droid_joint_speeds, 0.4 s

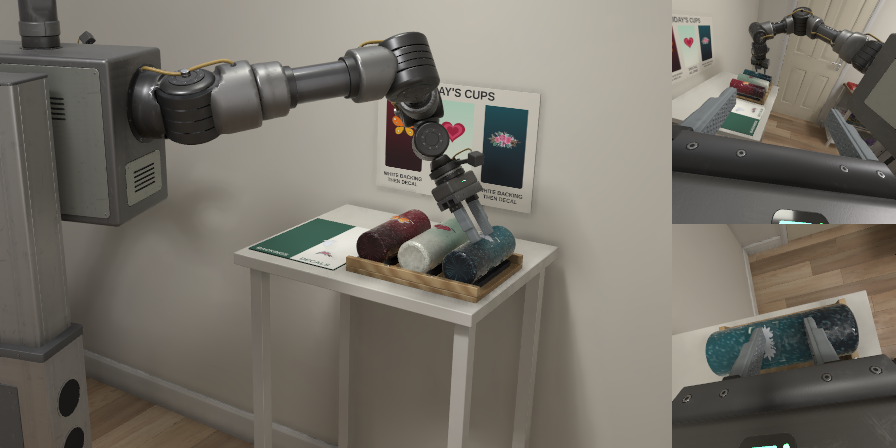R joints 109 57 -138 78 -82 -12 38, 441 -698 95, -17 -55 -81, -95 31 -1, 48. L joints 58 39 -34 106 -57 39 -111, 481 95 342, -20 -98 -7, -98 20 2, 110. Torso joints 773. Base. Camera -1192 -873 640, 91 27 -31, 28 -96 1

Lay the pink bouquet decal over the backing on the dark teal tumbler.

[-0.04, -0.25, 0.10, -0.17, -0.09, 0.18, 0.03, 0.56, 0.00, 0.00, 0.00, 0.00, 0.00, 0.00, 0.00, 0.00, 0.001, 0.000, 0.000, 0.000]
